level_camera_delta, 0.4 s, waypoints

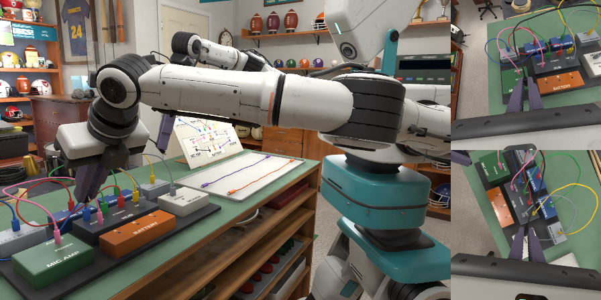R -164 170 771, -26 96 -11, -39 0 92, 10. L -254 207 521, -47 78 41, 65 -1 76, 11. Base. Camera 380, 0 23 97, 100 -1 0

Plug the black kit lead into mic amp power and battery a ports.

R497517446495532518490 L460568499517492522490 B500500500
